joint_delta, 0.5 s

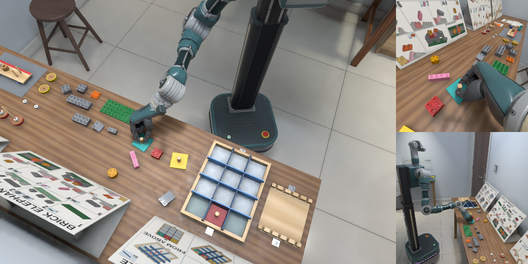R joints -18 23 27 103 -8 -65 98, 373 -545 24, 49 -9 -87, -17 -99 1, 3, tips 15 33 125, 16 58 126, 6 43 74, -10 40 66, -22 39 59. Torso joints 739. Base. Camera 816 -410 901, -46 7 -89, 9 100 3

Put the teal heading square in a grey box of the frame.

R496516513541523456487497t501511497i502490496m500500495r500500494l502500496 B500500500
